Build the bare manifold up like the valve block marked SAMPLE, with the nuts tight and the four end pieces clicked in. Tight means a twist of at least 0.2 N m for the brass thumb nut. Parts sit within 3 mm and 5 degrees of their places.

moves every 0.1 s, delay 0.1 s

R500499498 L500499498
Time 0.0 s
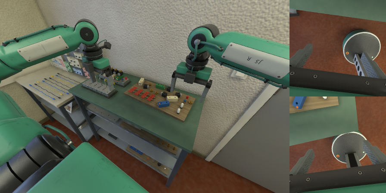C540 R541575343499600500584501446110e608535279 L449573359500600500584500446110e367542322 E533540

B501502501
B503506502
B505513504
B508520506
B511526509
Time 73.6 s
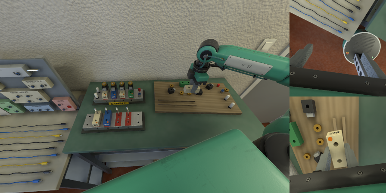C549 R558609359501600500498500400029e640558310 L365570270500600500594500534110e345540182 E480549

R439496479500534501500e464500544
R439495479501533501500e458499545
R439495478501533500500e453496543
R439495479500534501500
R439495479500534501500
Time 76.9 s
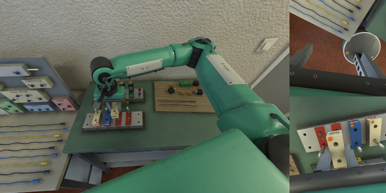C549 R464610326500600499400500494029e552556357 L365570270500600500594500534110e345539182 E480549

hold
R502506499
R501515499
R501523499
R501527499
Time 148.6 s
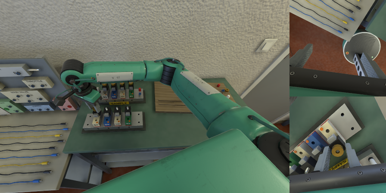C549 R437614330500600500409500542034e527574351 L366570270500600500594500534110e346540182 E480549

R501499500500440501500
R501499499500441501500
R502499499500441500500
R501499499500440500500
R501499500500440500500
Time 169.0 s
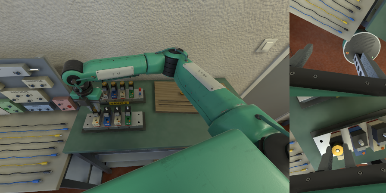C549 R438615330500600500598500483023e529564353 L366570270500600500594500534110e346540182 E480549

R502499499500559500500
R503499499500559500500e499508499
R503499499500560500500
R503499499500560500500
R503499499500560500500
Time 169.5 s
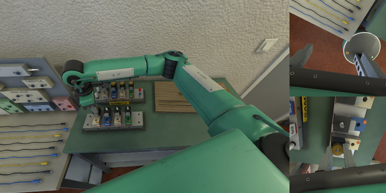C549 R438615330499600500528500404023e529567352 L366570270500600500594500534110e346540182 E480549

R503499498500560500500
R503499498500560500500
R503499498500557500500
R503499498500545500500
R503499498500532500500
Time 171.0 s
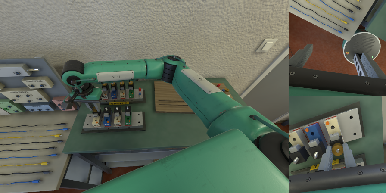C549 R438615330500600500400500509023e528572352 L366570270500600500594500534110e346540182 E480549

hold
R502499498500510500500
R502499498500519500500
R502499498500522500500
R502499498500522500500
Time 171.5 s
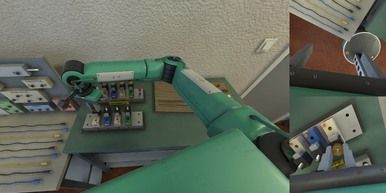C549 R438615330500600500404500528023e528572351 L366570270500600500594500534110e346540182 E480549

R501499499500497500500
hold
hold
hold
hold
R502499500500499500512
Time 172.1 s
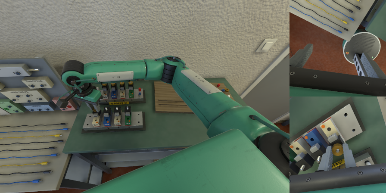C549 R438615330500600500405500530023e528572352 L366570270500600500594500534110e345540182 E480549

hold
hold
R501499499
R501498499
R501490499
R503482500
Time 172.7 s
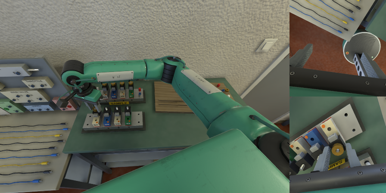C549 R438614330500600500404500529035e528572352 L366570270500600500594500534110e345540182 E480549

R511478503e508477505
R523478508500499500505e520474508
R539483514500494500500e538484510
R551492519500488500500
R558499521500482500500
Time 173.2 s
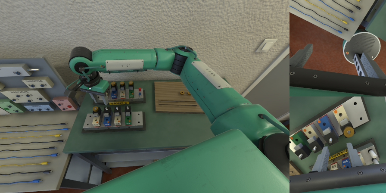C549 R450605335500600501403500523040e537563355 L366570270500600500594500534110e346540182 E480549

R560504521500478500500
R560507521500476500500
R559508522499476499500
R559509522499476499500
R559509521500475499500
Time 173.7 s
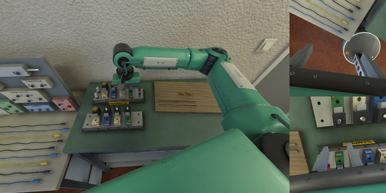C549 R478607346499600500401499486040e570565356 L365570270500600500594500534110e345540182 E480549

R560509521500475500500
R560509521500476500500
R560509521500476499500
R559509522500475499500
R558509522500475499500e547495472
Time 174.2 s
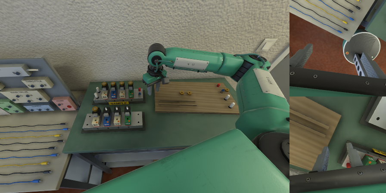C549 R513613359499600500420500440040e602567345 L365570270500600500594500534110e345540182 E480549

R559509521500476499500
R559509521499476500500
R558510521499478500500
R554511520500485500500
R550512518500492500500
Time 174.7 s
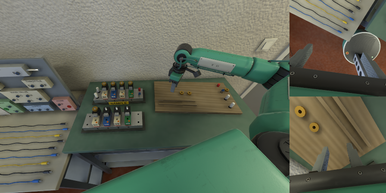C549 R544618371499600499452499412040e625565329 L365570270500600500594500534110e345540182 E480549

R538512514
R525512509
R512508504
hold
hold
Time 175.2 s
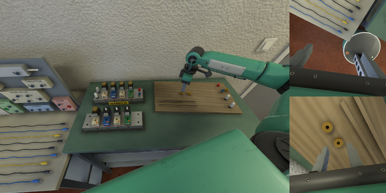C549 R559624377499600499456499410040e633565320 L365570270500600500594500534110e345540182 E480549

hold
hold
hold
R499500499
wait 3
R500505499
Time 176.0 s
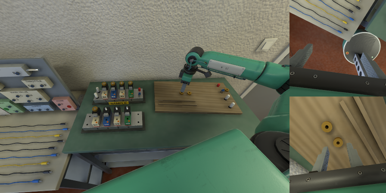C549 R558625377500600499456499410040e633565320 L365570270500600500594500534110e345540182 E480549

R499511499
R499517499
R500519500501500500500
R501516499
R500511499e497500503
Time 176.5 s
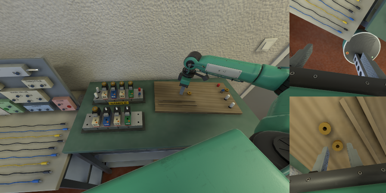C549 R558630377500600499456499410040e632567321 L365570270500600500594500534110e345540182 E480549

R500505499
hold
hold
R500499499500500500460
hold
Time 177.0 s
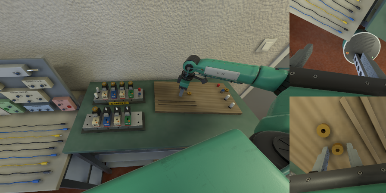C549 R558635377500600500456500410040e632567321 L365570270500600500594500534110e345540182 E480549

hold
hold
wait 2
R500490499
R497479498
R487469493
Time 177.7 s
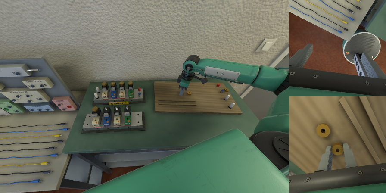C549 R558634377500600500456500410025e632566321 L365570270500600500594500534110e345540182 E480549

R475465488500497499500
R462467483500488499500
R453473480500478500500
R451480479500470500500e472499527
R452485478500466500500e470498527
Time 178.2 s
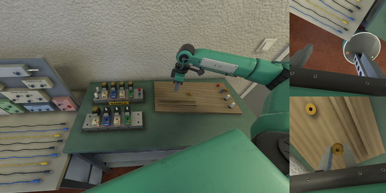C549 R542617370500600500472501404025e625565328 L365570270500600500594500534110e345540182 E480549

R452489478499465500500e465499528
R451491478499465501500e463501527
R450491478500465501500e461501526
R451491478500465501500e457500525
R451491479500465500500e453500524
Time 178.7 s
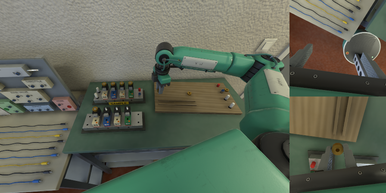C549 R515611358500600501536500407025e607564343 L365570270500600500594500534110e345540182 E480549

R451491479500466500500e451498522
R451491478499466501500e451496519
R452491478499465501500
R452491478500465501500
R451492478500465500500
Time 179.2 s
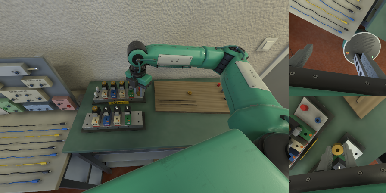C549 R491606348500600500582500443025e581562354 L365569270500600500594500534110e345539182 E480549

R450493478500466500500
R450494478500469501500
R451498478500479501500
R455502479500490501500
R467508484500496501500
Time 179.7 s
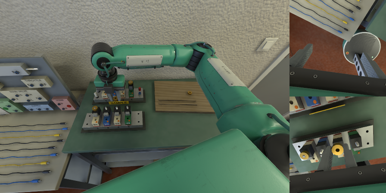C549 R463603336500600500600500501025e551560357 L365569270500600500594500534110e346539182 E480549

R481512491
R493508496
hold
hold
hold
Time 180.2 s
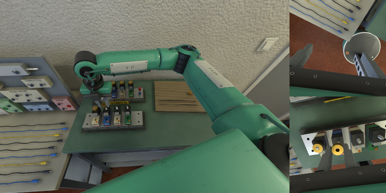C549 R450607331499600500600501507025e540562355 L366569270500600500594500534110e346539182 E480549

hold
hold
R502500500
R503500500
hold
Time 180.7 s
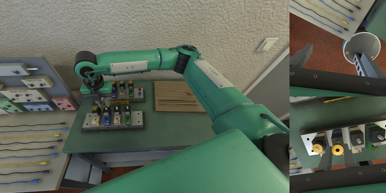C549 R450607331499600500600501506025e540562355 L365569270500600500594500534110e346539182 E480549

hold
hold
R501502499
R501505498
R501507498
R501507499500500500500
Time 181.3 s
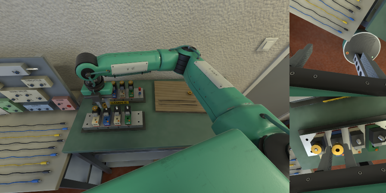C549 R451609330499600500600501506025e540563356 L365569270500600500594500534110e346539182 E480549

R501504500
hold
hold
R501502499
R501506499500504500500
R501505499500525500500
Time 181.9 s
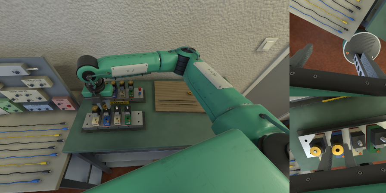C549 R450611330499600500600501506025e540564355 L365569270500600500594500534110e346539182 E480549

R502501499500547500500
R502501500500558500500
R502501499500560500500
R502501499500561500500
R502501499500560500500
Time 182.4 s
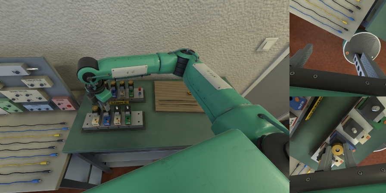C549 R450612331500600500574500433025e540566355 L366569270500600500594500534110e346539182 E480549

R502501499500560500500
R503501499500561500500
R503501499500561500500
R503501498500560500500
R503501498499560500500
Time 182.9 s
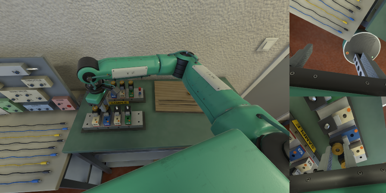C549 R450612331499600500472500404025e540568355 L366569270500600500594500534110e346539182 E480549

R503501498499560500500
R502501498499560499500
R502501497500558499500
R502501497500544500500
R502501497499529500500
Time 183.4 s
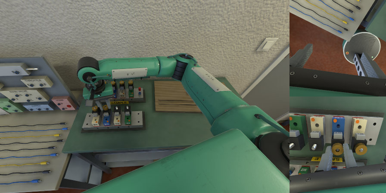C549 R450612331499600500404499472025e540571354 L366569270500600500594500534110e346539182 E480549

R502501498499522500500
R501501498500520500500
R501500499500520500500
R502500499499523500500
R502500499500537500500
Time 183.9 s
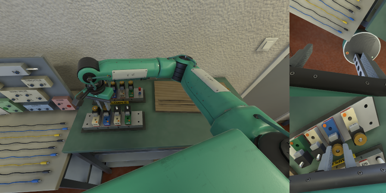C549 R450612330499600500403499526023e540573354 L365569270500600500594500534110e346539182 E480549

R502500499500549500500
R502500499500543500500
R502501499499526500511
R502501499499491500500
R501500499500458500500
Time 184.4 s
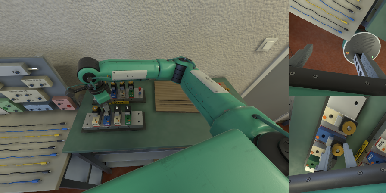C549 R451613330499600500440500580034e540575354 L366569270500600500594500534110e346539182 E480549

R501498500501443500500
R501499499500441500500
R501499499500441500500
R501499499500440500500
R502499500500440500500
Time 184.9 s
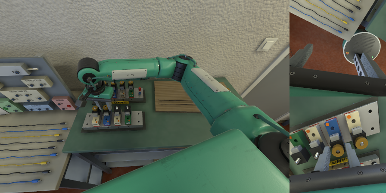C549 R450613330500600499400500508034e540572354 L365569270500600500594500534110e346539182 E480549

R502499500500441501500
R501499500500441501500
R501499499500440500500
R501499499500440500500
R501499499500440500500
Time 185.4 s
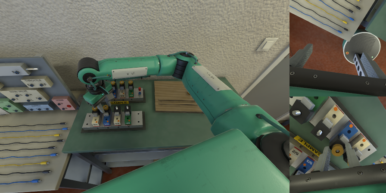C549 R450613330500600500459500409034e540569355 L365569270500600500594500534110e346539182 E480549

R502499499500441500500
R502499499500441500500
R501499500499440500500
R501499500499440500500
R501500499500441501500
